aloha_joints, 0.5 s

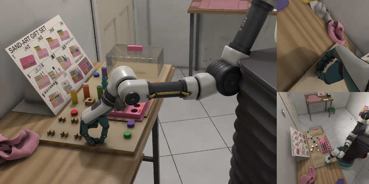R joints 22 -5 76 -12 -61 12, 572 -211 873, 0 0 -100, 99 -17 0, 16, tips 15 30 124, 24 61 126, 6 61 125, -10 40 66, -21 39 59. Torso joints 452. Base. Camera 646 716 1541, -20 -85 -48, -96 26 -5
[0.383, -0.086, 1.320, -0.215, -1.067, 0.217, 0.16, 0.015, 0.030, 0.124, 0.024, 0.061, 0.126, 0.006, 0.061, 0.125, -0.010, 0.040, 0.066, -0.021, 0.039, 0.059, 0.452, 0.000, 0.000, 0.000]

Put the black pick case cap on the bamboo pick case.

[0.382, -0.078, 1.395, -0.206, -1.142, 0.212, 0.00, 0.016, 0.042, 0.121, 0.023, 0.054, 0.123, 0.006, 0.055, 0.123, -0.010, 0.040, 0.063, -0.021, 0.039, 0.056, 0.452, 0.000, 0.000, 0.000]
